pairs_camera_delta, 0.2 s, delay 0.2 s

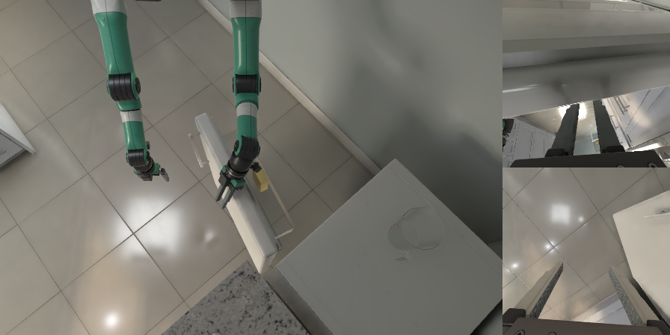R -379 44 1507, 0 33 95, 100 3 -1, 80. L -102 114 1269, -37 70 61, 56 69 -46, 23. Base. Camera 2056, 0 -33 -95

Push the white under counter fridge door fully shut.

L: position x=+0 y=+0 z=+0 rotation rx=+0.1 ry=+0.1 rz=+0.1 grip=-4 | base forward=+0 left=+0 turn_left=+0.0
